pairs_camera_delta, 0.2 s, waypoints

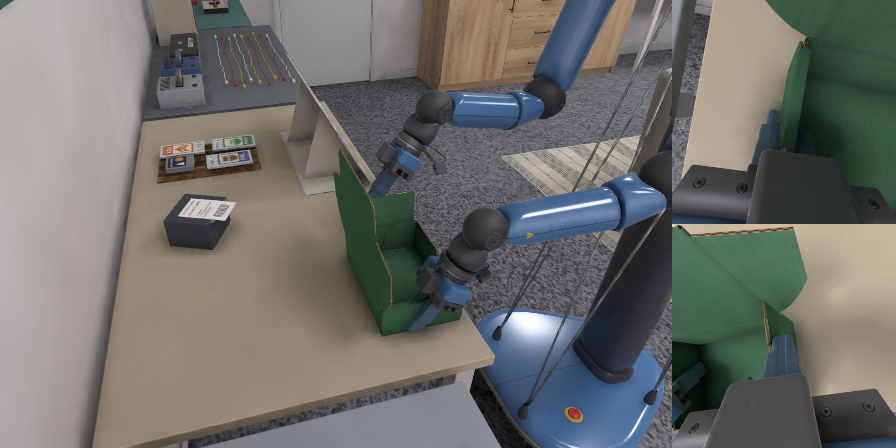R 79 -56 1018, -54 81 22, -24 -40 88, 0. L 146 183 890, -47 78 41, -26 -57 78, 13. Base. Camera 1492, -1 -81 -58

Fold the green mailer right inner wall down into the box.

R: position x=+5 y=+21 z=-3 rotation rx=+4.9 ry=-0.6 rz=-0.2 grip=+40 | L: position x=+2 y=+15 z=+10 rotation rx=+0.4 ry=-0.8 rz=+1.0 grip=-10 | base forward=+0 left=+0 turn_left=+0.0
